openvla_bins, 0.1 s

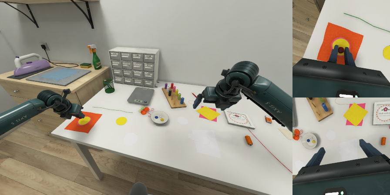R 282 41 490, 5 51 86, 99 6 -10, 110. L -378 105 621, 4 48 88, 100 4 -7, 20. Base. Camera 499, 0 -82 -58

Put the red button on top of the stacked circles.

128 128 128 128 128 128 255 129 131 133 128 128 128 0 128 128 128
